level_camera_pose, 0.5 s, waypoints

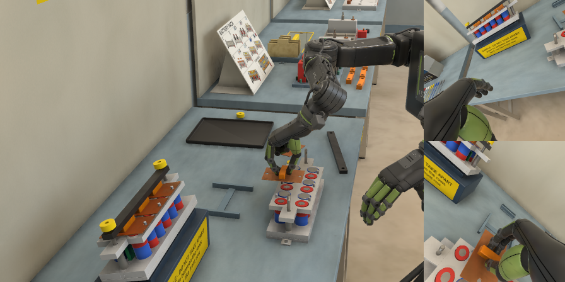R 152 676 1335, -1 100 0, -97 -1 23, 10, tips 15 34 124, 24 60 125, 6 59 125, -10 43 56, -22 42 51. L 342 623 1026, 1 100 0, 99 -1 13, 96, tips 15 16 120, 21 -110 122, 4 -110 123, -12 -111 120, -28 -108 100. Base. Camera 822, -2 40 91, 100 4 0
R538669584499600500403499523010t500500500i500500500m500500500r500500500l500500500 L585656506501600500599499513096t500500500i500500500m500500500r500500500l500500500 B500500500

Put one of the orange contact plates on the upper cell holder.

R543676576500600501404499529000t500523491i498489496m499485493 L585656507m500501500l500499499
